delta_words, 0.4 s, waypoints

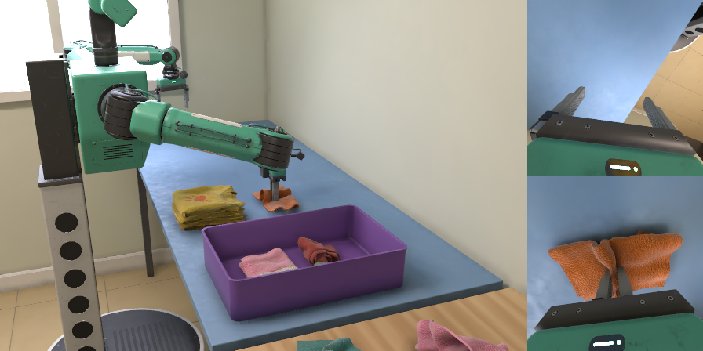R 26 721 1771, 0 100 1, 30 1 -96, 12. L -382 507 2241, 0 100 0, -84 0 -55, 110. Base. Camera 740, -1 34 94, 100 2 0

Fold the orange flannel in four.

R up 6 tipaway 0 close 5 L right 0 B500500500
